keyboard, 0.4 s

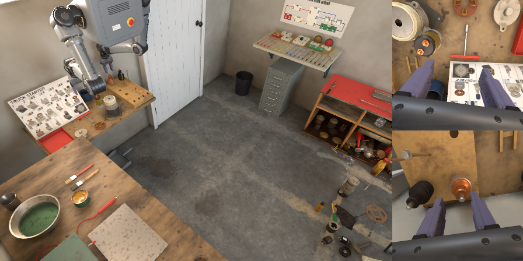R -714 1090 1756, 1 100 -1, -65 0 -76, 43. L -783 1007 1364, 0 100 0, -75 0 -66, 75. Base. Camera 1266, 1 72 70, 100 -1 0

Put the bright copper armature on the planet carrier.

R> a9 f5 L> a38 r17 s20 q7
